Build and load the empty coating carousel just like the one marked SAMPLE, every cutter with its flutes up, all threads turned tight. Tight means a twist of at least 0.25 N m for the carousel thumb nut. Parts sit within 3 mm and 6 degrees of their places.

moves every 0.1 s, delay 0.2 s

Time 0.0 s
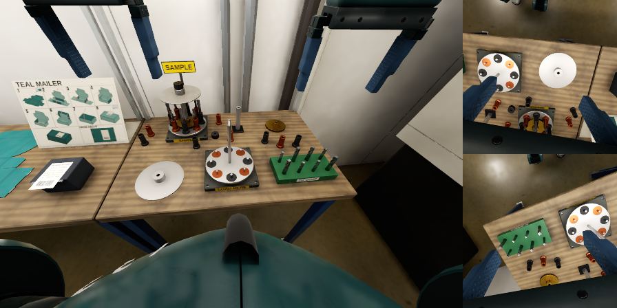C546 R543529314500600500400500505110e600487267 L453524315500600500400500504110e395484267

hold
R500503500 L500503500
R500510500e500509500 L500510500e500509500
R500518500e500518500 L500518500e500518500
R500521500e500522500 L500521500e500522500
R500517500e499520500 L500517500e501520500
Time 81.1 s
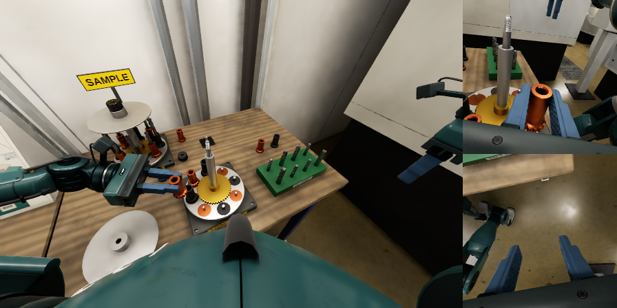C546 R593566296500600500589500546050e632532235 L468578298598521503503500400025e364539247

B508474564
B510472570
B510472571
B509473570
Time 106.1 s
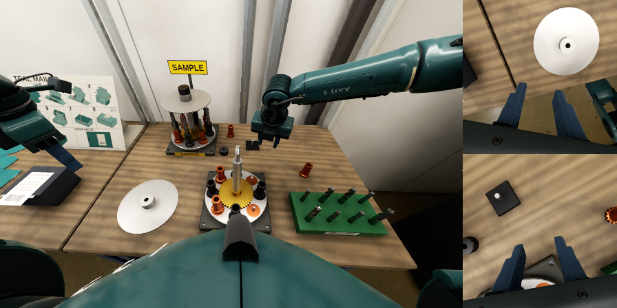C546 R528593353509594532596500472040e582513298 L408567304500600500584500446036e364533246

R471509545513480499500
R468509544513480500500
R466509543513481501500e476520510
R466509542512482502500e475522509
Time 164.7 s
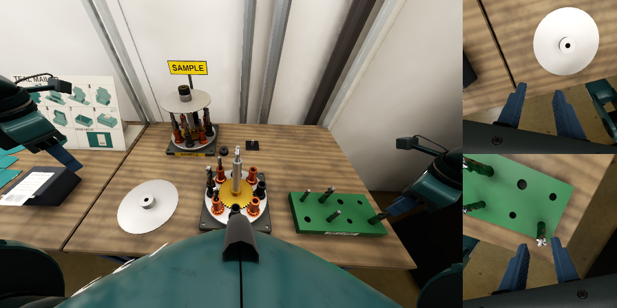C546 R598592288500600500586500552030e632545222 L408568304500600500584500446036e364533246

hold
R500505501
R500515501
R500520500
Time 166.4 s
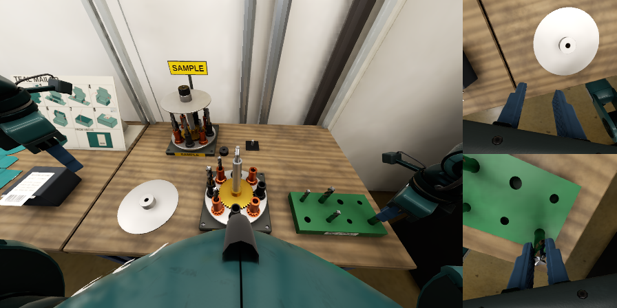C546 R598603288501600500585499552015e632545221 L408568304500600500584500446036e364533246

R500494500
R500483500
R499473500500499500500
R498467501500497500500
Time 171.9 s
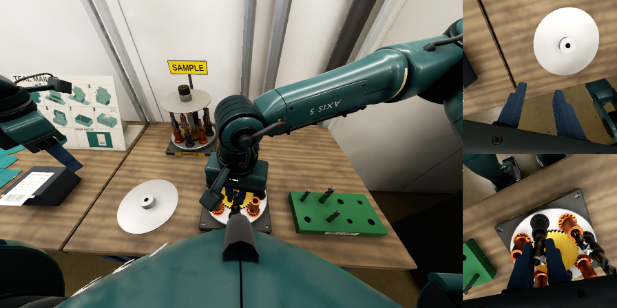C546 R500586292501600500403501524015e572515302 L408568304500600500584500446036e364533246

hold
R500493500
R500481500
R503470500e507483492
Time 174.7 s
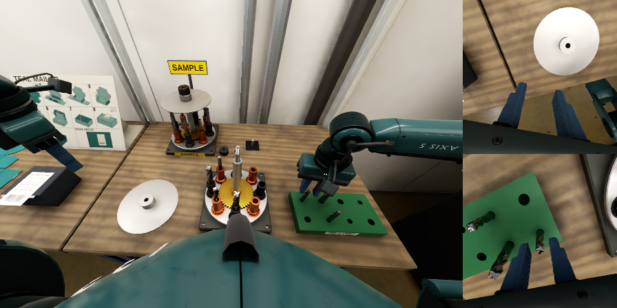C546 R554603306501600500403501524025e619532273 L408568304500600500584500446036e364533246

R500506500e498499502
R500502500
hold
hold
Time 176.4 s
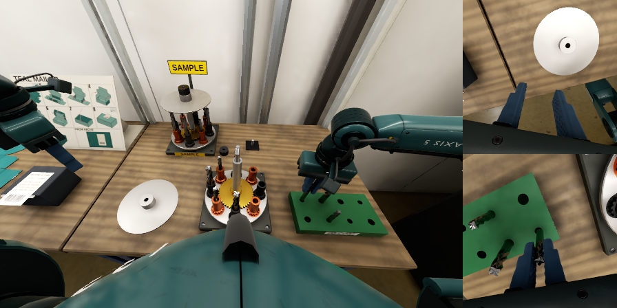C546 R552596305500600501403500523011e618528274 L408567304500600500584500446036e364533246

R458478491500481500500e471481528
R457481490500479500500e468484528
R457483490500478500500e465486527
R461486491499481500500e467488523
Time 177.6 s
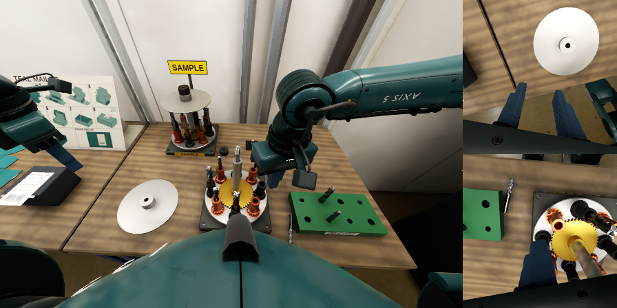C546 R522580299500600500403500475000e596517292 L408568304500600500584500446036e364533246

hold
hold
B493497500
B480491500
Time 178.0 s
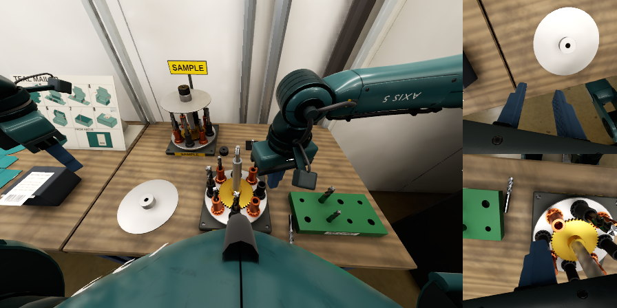C546 R522580299500600500403500475000e596517292 L408568304500600500584500446036e364533246

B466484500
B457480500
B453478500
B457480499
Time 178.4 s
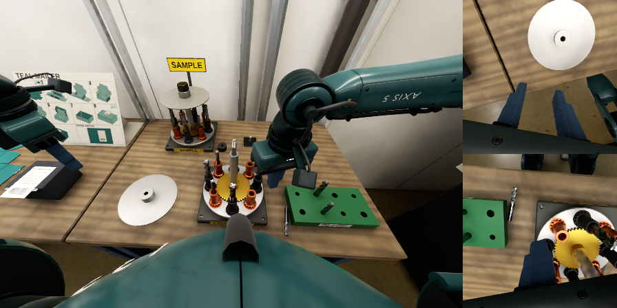C546 R522580299500600500403500475000e597517289 L408568304500600500584500446036e365532243

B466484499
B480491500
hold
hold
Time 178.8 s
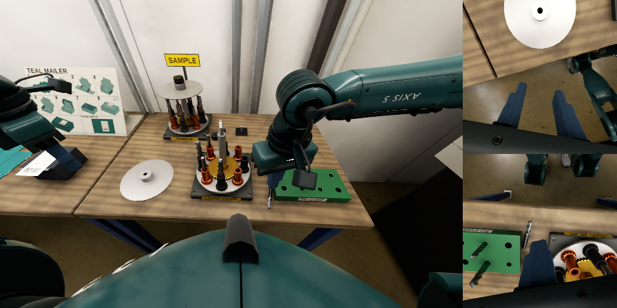C546 R522580299500600501403500475000e596517292 L408567304500600500584500446036e364533246

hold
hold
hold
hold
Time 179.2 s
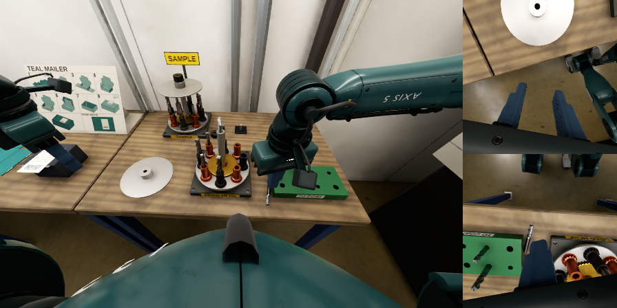C547 R522580299500600500403500475000e596517292 L408568304500600500584500446036e364533246

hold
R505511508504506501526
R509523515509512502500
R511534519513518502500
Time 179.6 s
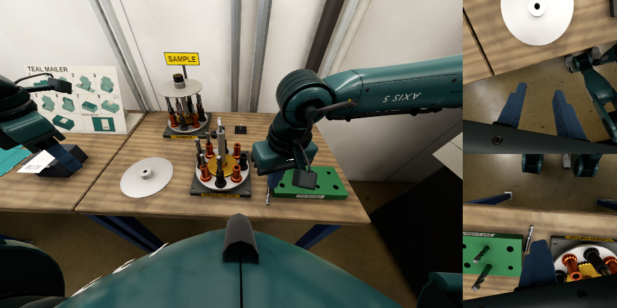C546 R522581300500600501403500477000e597518291 L408568304500600500584500446036e364533246

R510541521516523501500
R508543517516522500500
R506541511514519499500
R503532506510513499500
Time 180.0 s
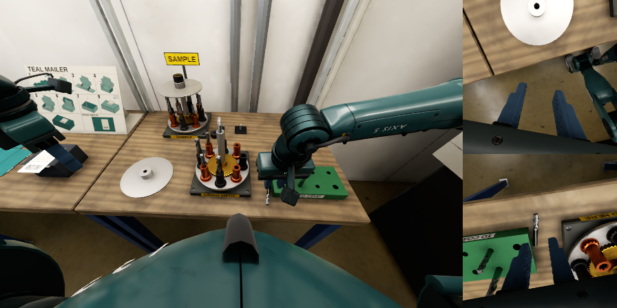C546 R527597308502598522400501506026e598525293 L408567304500600500584500446036e364533246

R501521502506507499500
R500511501
R500503500
hold
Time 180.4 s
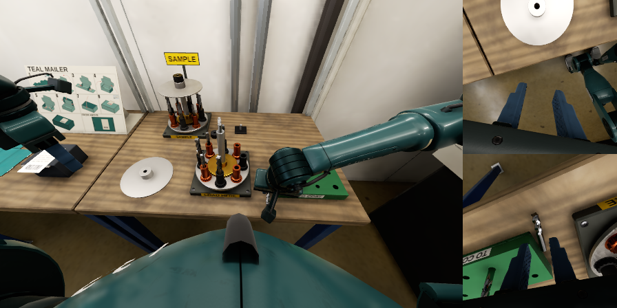C546 R529610310508594533403500523026e594532296 L408568304500600500584500446036e364533246

hold
R502508505500501500500
R504516509
R503518507e500508501
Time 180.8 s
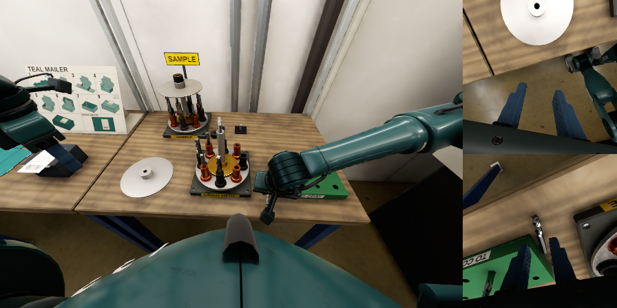C546 R529611311508594533403500523026e594533296 L408568304500600500584500446036e364533246

R501515503e497506502
R501517502e497507502
R501521502e500511501
R501522501498500502500
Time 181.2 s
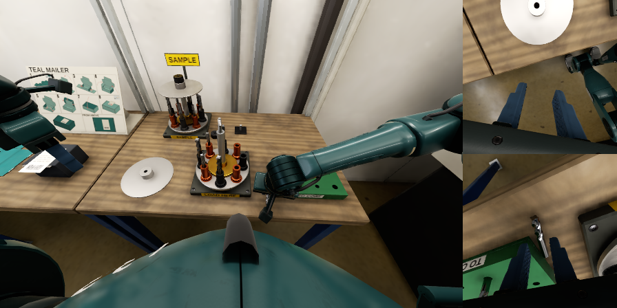C546 R530615314510593535403501524027e594534298 L408568304500600500584500446036e364533247

hold
hold
hold
R501513502496500503500
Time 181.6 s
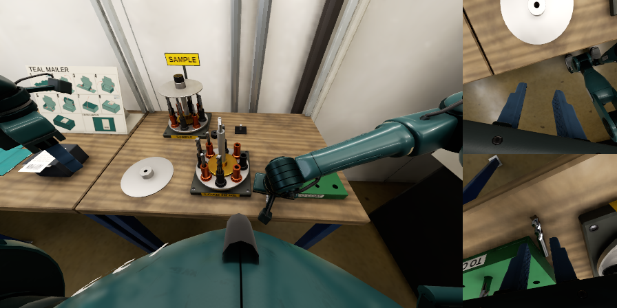C546 R530614314511593536403502524027e593534298 L408567304500600500584500446036e364533247

R501505502
R501498502
R500491501
R499490498
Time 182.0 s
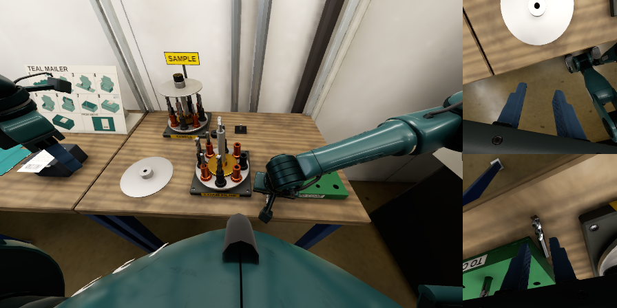C546 R530613313510594533403501524026e594533297 L408567304500600500584500446036e364532246

R498493494
R498497493
R499499494
hold
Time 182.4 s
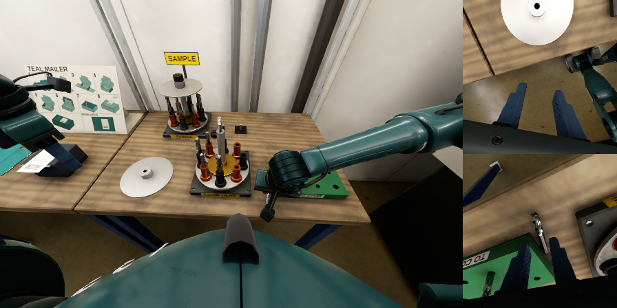C546 R529610311508594533403500524026e595532296 L408567304500600500584500446036e364532246

hold
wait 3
R499501500
hold
hold
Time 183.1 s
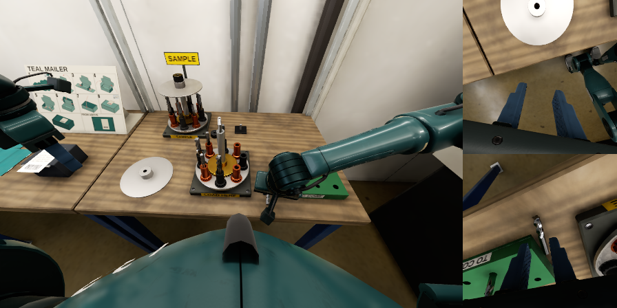C546 R529610310508594533403500524026e594532296 L408567304500600500584500446036e364532246

hold
R499507499
R499513498
R499514499500499500500
R500513499
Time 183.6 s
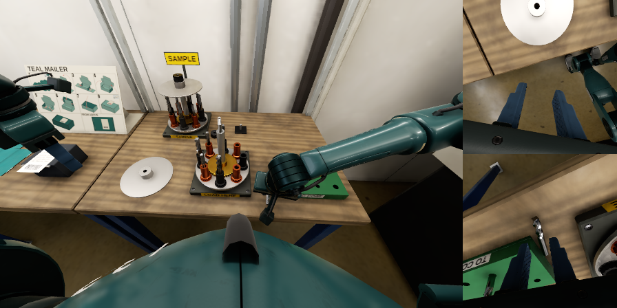C546 R529613310508594533403500524026e594534297 L408567304500600500584500446036e364532246

R500513500
R500512500
R500507500
hold
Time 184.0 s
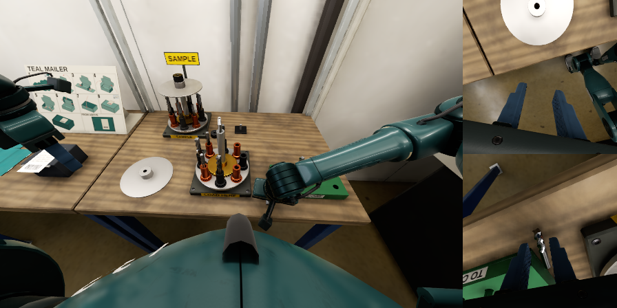C546 R529618310508594533403500523026e593538298 L408567304500600500584500446036e364532246

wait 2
R500501500
R500502500
R500503500
R500503500
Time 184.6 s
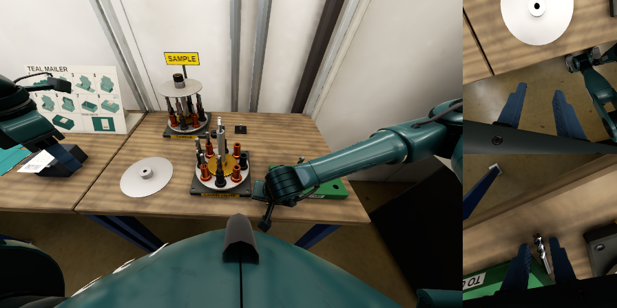C546 R529620310508594533403500523026e593538298 L408567304500600500584500446036e364532246

R500503500
R500503500
R500500500
hold
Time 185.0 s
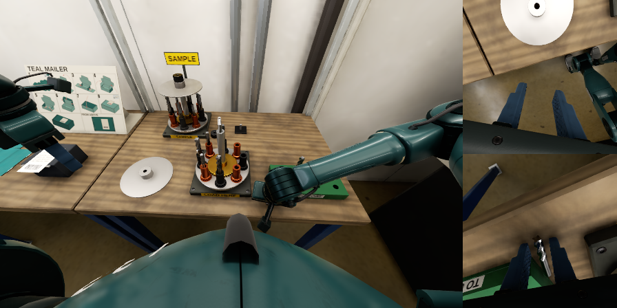C546 R529621310508594533403500523026e592539298 L408567304500600500584500446036e364532246

hold
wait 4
R500499500
hold
hold
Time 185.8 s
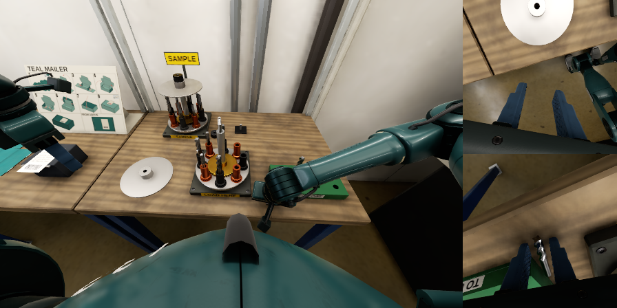C546 R529621310508594533403500523026e593538298 L408567304500600500584500446036e364532246

hold
R500500500500500500474
hold
hold
hold
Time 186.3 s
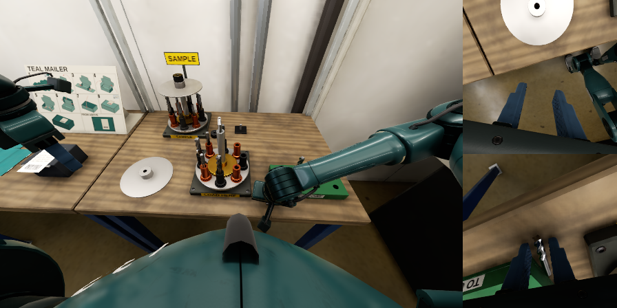C546 R529620310508594533403500523015e593538298 L408567304500600500584500446036e364532246

hold
hold
R499495500
R499486501
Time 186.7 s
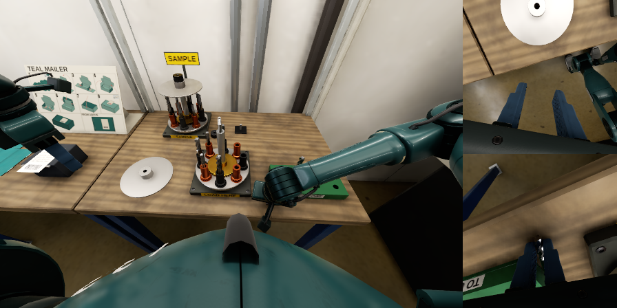C546 R529620310508594533403500523011e593538298 L408567304500600500584500446036e364532246

R496477504494503501500
R490469506482508504500
R485466507473511508500
R482467507469512511500
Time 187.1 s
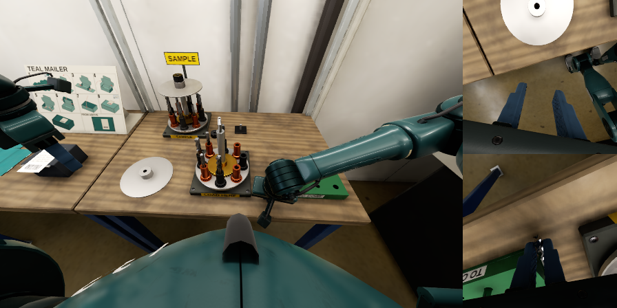C546 R527613311508596525404501527011e593533297 L408567304500600500584500446036e364532246

R482469507469512513500
R481470507469513515500
R481471507470513517500
R481471507471513518500
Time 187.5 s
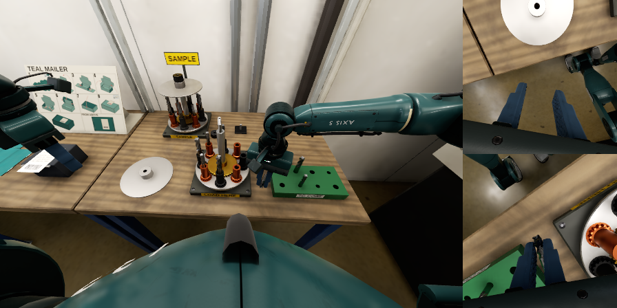C546 R520598314490597479410501544011e593534297 L408567304500600500584500446036e364532246

R480469509471513519500
R479468512472512520500
R477469515474512521500
R476471518477512521500
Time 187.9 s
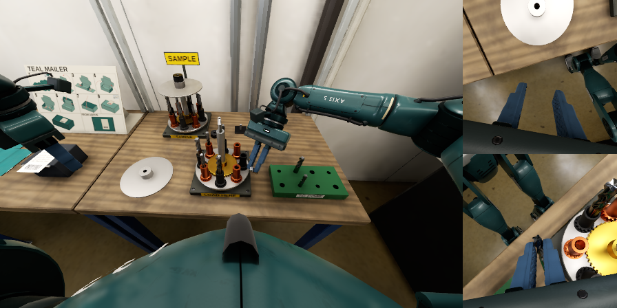C546 R511585318458572445421500561011e590543299 L408567304500600500584500446036e364532246

R480482516482510517500
R488500510490506510500
R495509504496503505500
R498506501
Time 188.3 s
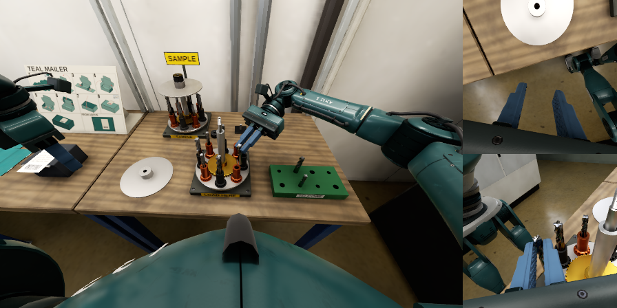C546 R502576325433538436432501573011e584552300 L408567304500600500584500446036e364532246

hold
hold
hold
hold
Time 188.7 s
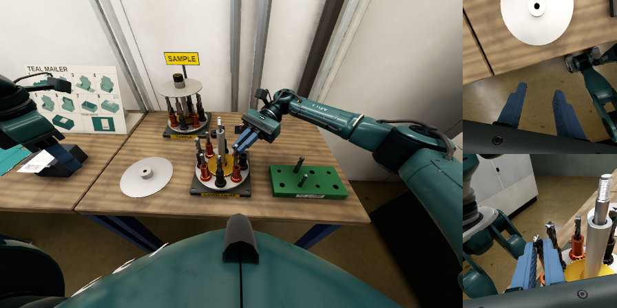C546 R501578326430535437433500574011e584553300 L408567304500600500584500446036e364532246

hold
R501499500499500500500
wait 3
R500501500
R501502500
R502502500
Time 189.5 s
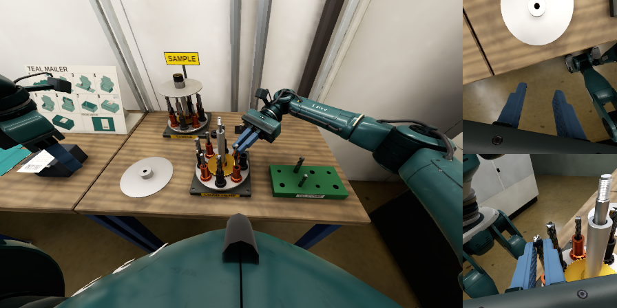C546 R501578326431534437433501574011e584553300 L408567304500600500584500446036e364532246

R502502500
R502503500
R501504500
R500505500
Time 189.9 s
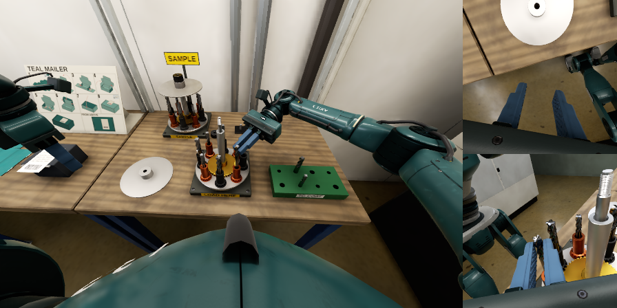C546 R502579326431534437433501574011e584554300 L408567304500600500584500446036e364532246

R500505500
R500505500e499498501
R500505500
R500505500
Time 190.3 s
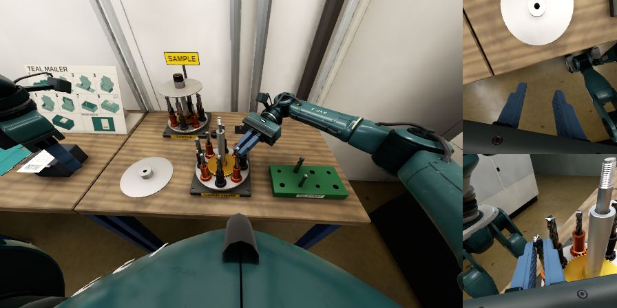C546 R502581326431534437433501574011e584554300 L408567304500600500584500446036e364532246

R500505500
R500505500
R500505500
R500504500
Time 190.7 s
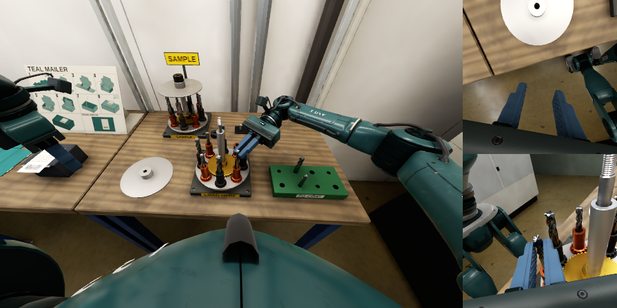C546 R502584326431534437433501574011e584555300 L408567304500600500584500446036e364533246

R500505500
R500505500
R500505500
R500505500
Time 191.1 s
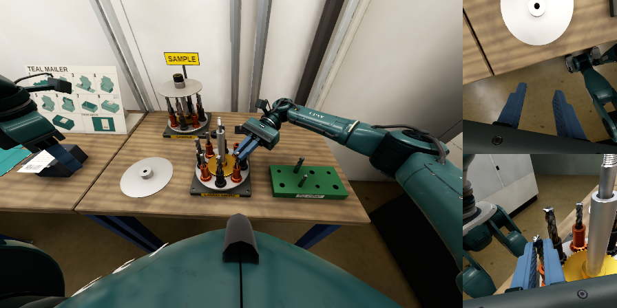C546 R502586326431534437433501574011e583556300 L408567304500600500584500446036e364533246

R500505500
R501504500
hold
hold
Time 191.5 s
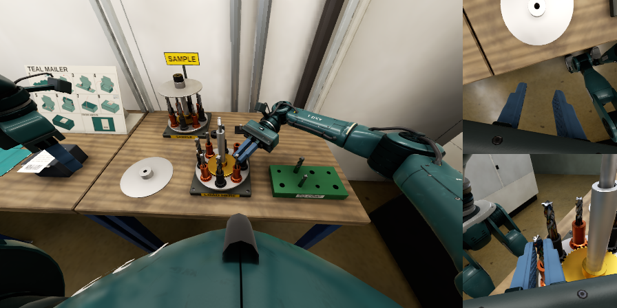C546 R502588325431534437433501574011e583557300 L408567304500600500584500446036e364533246

R500500500501500499515
hold
R500500500500500500500
hold
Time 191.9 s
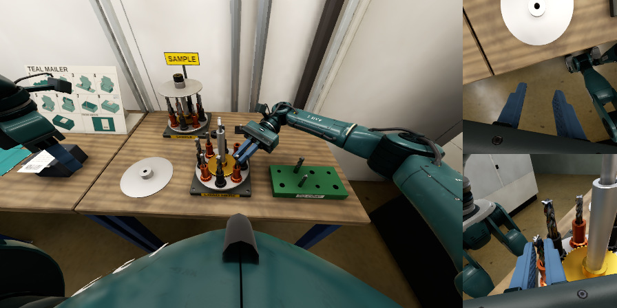C546 R502588325431535437433500574021e583557300 L408567304500600500584500446036e364533246

R500498500
R500486500
R503475500501501499500
R516480498505506494500
